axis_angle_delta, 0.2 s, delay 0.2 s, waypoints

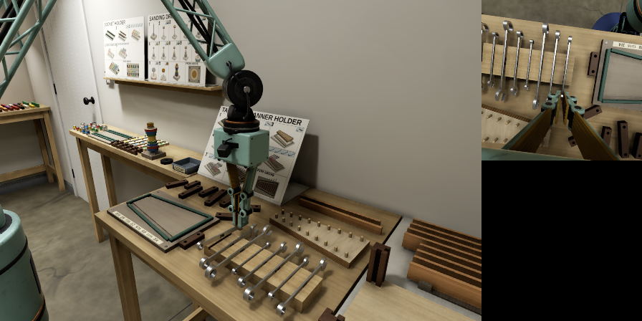R 537 -462 61, -5 -3 -100, -1 100 -3, 5. Base. Camera 12 -930 481, 70 62 -34, 66 -75 -1

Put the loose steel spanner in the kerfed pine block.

position: 0.0 0.0 -0.8; rotation: 0.00 -1.00 -0.01 1.4; gripper: 0.0
base: 0.0 0.0 0.0
